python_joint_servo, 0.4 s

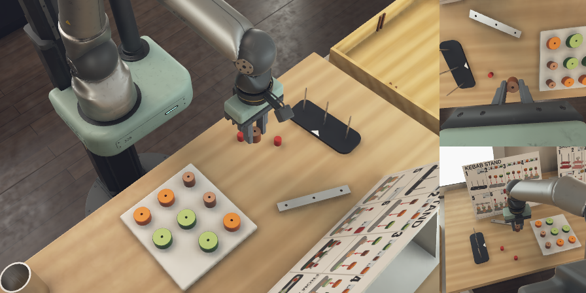R joints 0 11 21 113 -5 57 23, 445 133 956, 0 0 -100, 0 -100 0, 25. Torso joints 428. Camera 905 -278 1781, -48 33 -81, 65 76 -7
arm.servo_j([0.006, 0.190, 0.362, 1.973, -0.083, 0.993, 0.397])
arm.gripper.move(0.025)
torso.move(0.428)

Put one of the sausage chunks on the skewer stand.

arm.servo_j([-0.156, 0.248, 0.450, 1.878, -0.122, 1.042, 0.657])
arm.gripper.move(0.022)
